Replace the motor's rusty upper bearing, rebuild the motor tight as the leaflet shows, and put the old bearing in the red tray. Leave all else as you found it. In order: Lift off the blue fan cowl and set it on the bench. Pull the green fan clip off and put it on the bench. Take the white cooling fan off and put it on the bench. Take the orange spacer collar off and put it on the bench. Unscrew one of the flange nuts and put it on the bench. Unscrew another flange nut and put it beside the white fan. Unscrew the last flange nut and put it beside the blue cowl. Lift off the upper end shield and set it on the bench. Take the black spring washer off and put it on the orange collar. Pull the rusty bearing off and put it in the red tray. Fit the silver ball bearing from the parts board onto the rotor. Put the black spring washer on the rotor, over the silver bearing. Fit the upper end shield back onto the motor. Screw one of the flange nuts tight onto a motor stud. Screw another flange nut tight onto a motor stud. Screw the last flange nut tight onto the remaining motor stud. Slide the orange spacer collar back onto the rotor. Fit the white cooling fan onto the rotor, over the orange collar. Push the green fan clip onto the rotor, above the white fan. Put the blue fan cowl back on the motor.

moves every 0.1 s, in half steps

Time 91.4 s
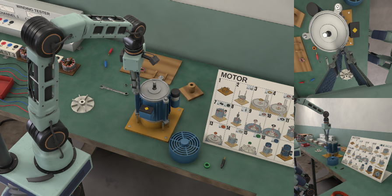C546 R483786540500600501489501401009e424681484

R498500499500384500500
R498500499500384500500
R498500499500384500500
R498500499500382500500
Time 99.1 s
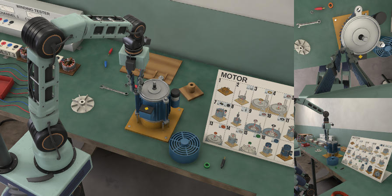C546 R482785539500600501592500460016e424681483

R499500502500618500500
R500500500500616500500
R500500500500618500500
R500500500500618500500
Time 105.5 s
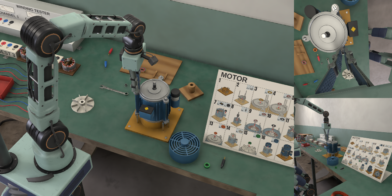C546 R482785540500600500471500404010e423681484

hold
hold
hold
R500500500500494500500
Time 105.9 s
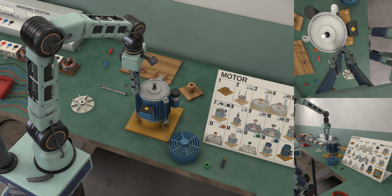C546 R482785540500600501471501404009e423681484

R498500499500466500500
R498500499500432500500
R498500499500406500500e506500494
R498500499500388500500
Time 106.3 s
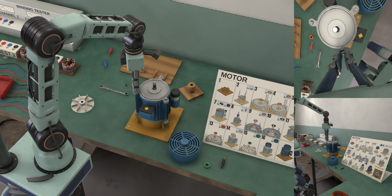C546 R482785540500600501526501404009e424681483

R499500497500382500500
R498500499500382500500
R498500499500382500500
R499500497500382500500
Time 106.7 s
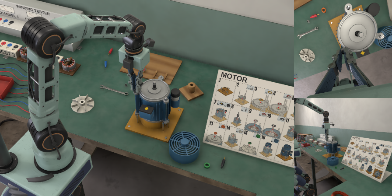C546 R482785540500600501591500459009e424681483

R499500497500382500500
R499500497500380500500
R499500497498382499500
R501500498498386499500
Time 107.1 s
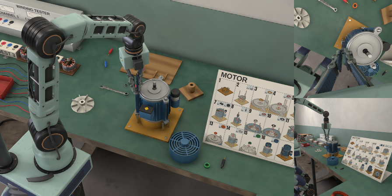C546 R482785540500600501589500545009e424681483

R501500498500398500500
R501500498500414500500
R501496498500450500500
R500494500
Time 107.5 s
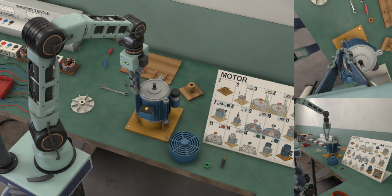C546 R482785540500600501556500583009e425681483

hold
R500498500
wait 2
R496486503500504500500
R491472509500514500500
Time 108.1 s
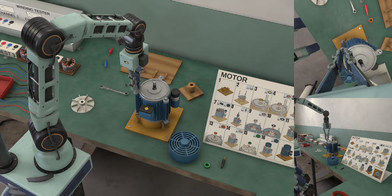C546 R482783540500600501557500582009e424681482

R472476526500548500500
R454486544500582500500
R444494554498600499500
R440500557500604500500
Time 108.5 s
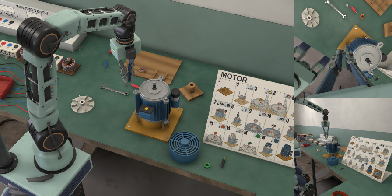C546 R473779548501600500591499542009e422680483

R440508557502604501500
R440514557502606501500
R442524557502606501500
R442536557502606501500
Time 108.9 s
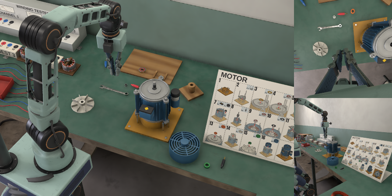C546 R460783560500600500593500464009e423681487

R443552556502604501500
R444570554502602501500e527516546
R450590546502590501500
R460604537502574501500
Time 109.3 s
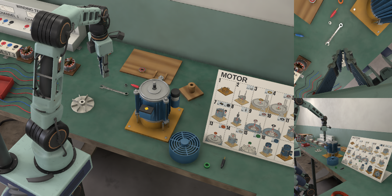C546 R448798572500600500545500411009e428685498

R472612528502554501500
R481616519503538499500
R490608510503522499500
R495592504503510499500
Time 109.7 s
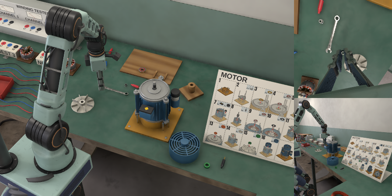C546 R443822576500600500516500401009e433692513

R500564500500504500500
R501536498500502500511
R500514500
hold
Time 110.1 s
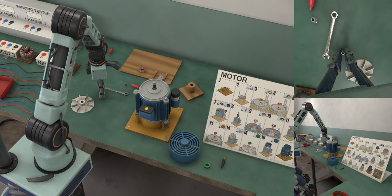C546 R442832577500600500514500401015e435696519

hold
hold
hold
R501482498
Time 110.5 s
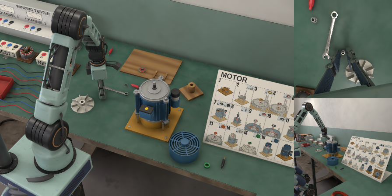C546 R443831576500600500514500401020e435696519

R501456498
R503422499
R506398497500502500500
R512384490500506500500
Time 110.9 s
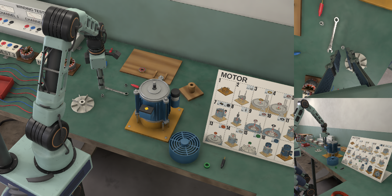C546 R444813576500600501513501401020e431690509

R519384485500510500497
R529386479499514502497
R541392470497518501497
R556402459497524501500
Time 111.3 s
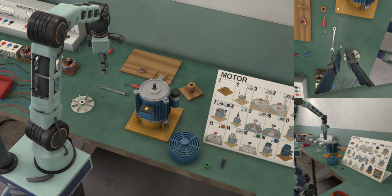C546 R451789570500600501501501400017e425683495

R567414452499530502500
R579434445500534500500
R588450438498538499500
R592470434497540501500
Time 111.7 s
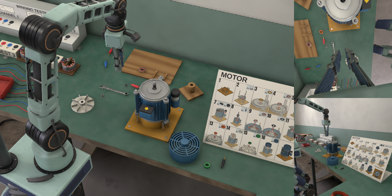C546 R469775558500600501474501403017e422681487

R597484429497542501500
R599494430498544499500
R597500429498544499500
R597502429498544499500
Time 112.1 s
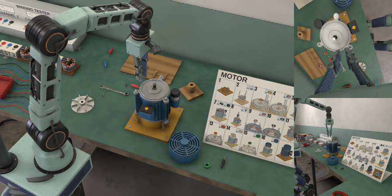C546 R491774542499600501444500417017e426682486

R595502433499542497500
R589506436499538497500
R578516444500534500500
R551540464500522500500e535508503
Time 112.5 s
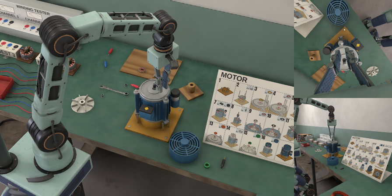C546 R509776530499600501423500436017e434684488

R528558481499512497500e529508502
R508550493
R500532500
R499514502
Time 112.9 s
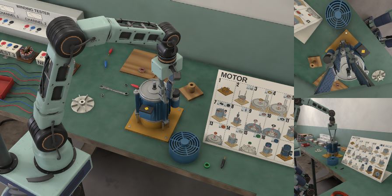C546 R511786528500600501422500438017e439685488

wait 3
R500500500
hold
hold
R500500500500500500483
hold
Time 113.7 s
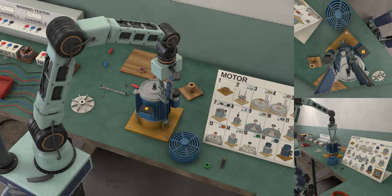C546 R511786528500600501422501438014e439685488

hold
hold
hold
hold
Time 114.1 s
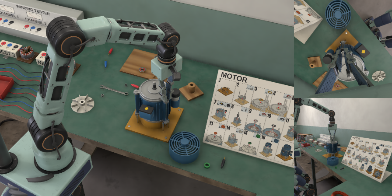C546 R511786528500600500422501438009e439685488

R500500500500496500500
R500500500500468500500
R500500500500436500500
R500500500500412500500
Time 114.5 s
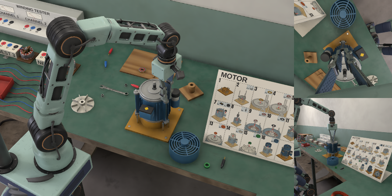C546 R511786528500600500439501421009e439685488

R500500500500398500500
R500500500500394500500
R500500500500392500500
R500500500500390500500
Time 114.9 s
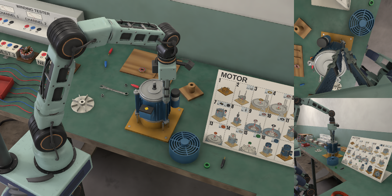C546 R511786528500600501515500401009e440685487

R500500500500392500500
R500500500500390500500
R500500500500390500500
R500500500500390500500
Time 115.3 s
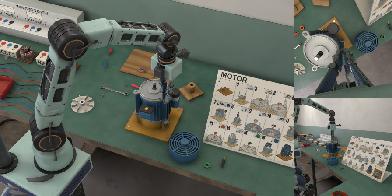C546 R511786528500600501583500444009e441685485

R501500498500392500500
R501500498500392500500
R501500498500390500500
R501502498500390500500e510502485
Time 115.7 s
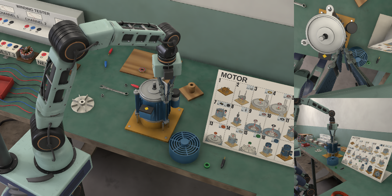C546 R511786528500600500597500523009e442685484

R501502498500392500500
R501502498500404500500
R501502498500422500510
R501502498500454500507
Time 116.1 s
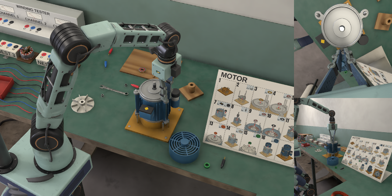C546 R511786528500600500558500582011e443686481

hold
hold
R499498502500506500500
R500500500500534500500
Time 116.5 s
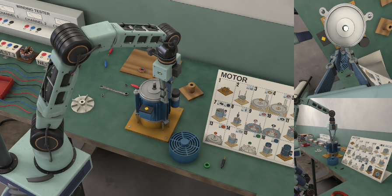C546 R511786528500600500554500584016e443686481

R500500500500568500500
R500500500500596500500
R500500500500610500500
R500500500500614500500
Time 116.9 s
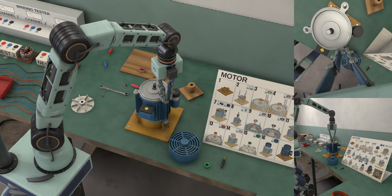C546 R511786528500600501594500534016e442685483

R500500500500618500500
R500500500500616500500
R500500500500616500500
R501500503500616500500
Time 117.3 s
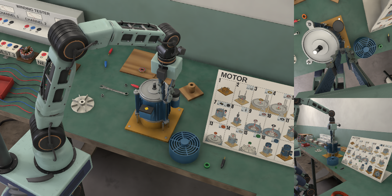C546 R511786528500600501585500448016e441685485

R502500501500616500500
R500500500500616500500
R500500500500616500500
R500500500500616500500
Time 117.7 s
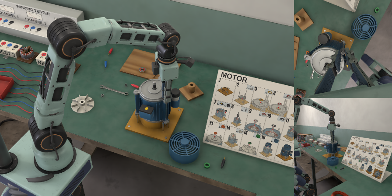C546 R511786528500600501513501401016e439685487

R500500500500616500500
R500500500500616500500
R500500500500616500500e499500502
R500500500500616500500
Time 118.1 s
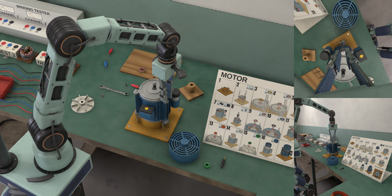C546 R511786528500600500431500428016e439685489

R500500500500614500500
R499500502500602500500
R500500500500584500484
R500500500500548500500
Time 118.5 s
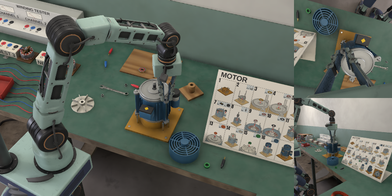C546 R511786528500600500400500495016e438685490

R500500500500516500500
R500500500500502500500
hold
hold
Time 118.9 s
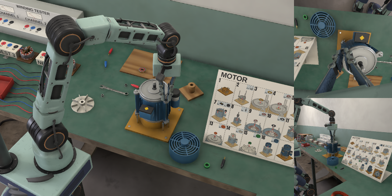C546 R511786528500600500400500503009e438685490

R501500498500494500500
R501500498500464500500
R500500500500432500500
R500500500500406500500
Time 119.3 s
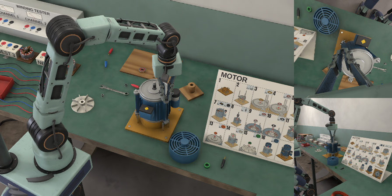C546 R511786528500600500403500476009e438685490

R500500500500390500500
R501500498500384500500
R501500498500384500500
R501500498500384500500
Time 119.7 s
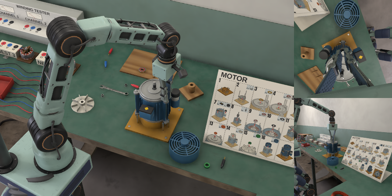C546 R511786528500600500454500411009e439685488

R501500498502382501500
R501500498500384500500
R500500500500382500500
R500500500500384500500
